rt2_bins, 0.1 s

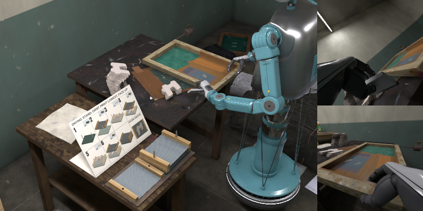R 365 -104 93, -1 65 -76, 100 1 0, 30, tips 15 24 124, 21 68 125, 4 69 125. L 376 251 148, 66 -27 -70, -65 26 -71, 5, tips 11 -37 123, 27 -53 123, 4 -60 125. Base. Camera -662 1903 1500, 50 -62 -60, -77 -63 1

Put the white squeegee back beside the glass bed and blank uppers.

0 128 126 133 140 129 128 216 128 128 128 128 128 128 128 128 128 125 129 118 123 116 128 255 129 127 128 128 127 128 127 129 127 128 128 128
